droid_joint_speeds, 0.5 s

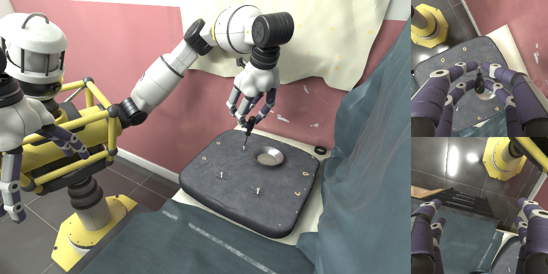R joints 126 20 -65 101 125 -115 -30, 478 -83 218, 0 0 -100, -58 81 0, 202, tips 29 -117 235, 29 116 235, -29 116 235, -29 -116 235. L joints 162 38 -143 75 -49 115 97, 633 582 234, -25 13 -96, 18 98 9, 11, tips 29 19 235, 29 -18 235, -29 -22 235, -29 24 235. Torso joints 223. Camera 1106 -32 672, -62 53 -58, 65 76 0

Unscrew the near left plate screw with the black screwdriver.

[0.00, 0.00, 0.00, 0.00, 0.00, 0.00, 0.00, 0.00, 0.000, 0.000, 0.000, 0.000, 0.000, 0.000, 0.000, 0.000, 0.000, 0.000, 0.000, 0.000, -0.03, 0.01, 0.02, -0.07, -0.09, 0.00, -1.81, 0.94, 0.000, 0.000, 0.000, 0.000, 0.000, 0.000, 0.000, 0.000, 0.000, 0.000, 0.000, 0.000, -0.002]
